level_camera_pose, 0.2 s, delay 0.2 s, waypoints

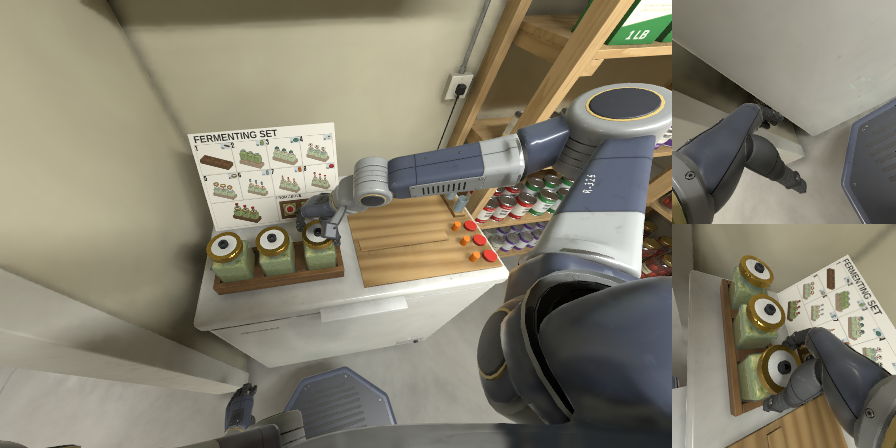R -43 480 347, 0 100 0, -87 0 49, 90, tips 15 -6 124, 23 99 126, 7 100 125, -10 40 66, -21 39 60. L -264 961 1, 0 100 0, 24 0 -97, 96, tips 15 12 123, 21 -106 124, 4 -106 125, -13 -107 122, -28 -104 102. Base. Head -14 52. Camera 1482, 0 79 62, 100 0 0
R489620337500600500413500549090t500500500i500500500m500500500r500500500l500500500 L434740250500600500524500403096t500500500i500500500m500500500r500500500l500500500 B500500500 E500500

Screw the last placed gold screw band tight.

R489620337500600500400500502092t499499500r500499499l499500500 L434740250500600500525500403096 B501501501
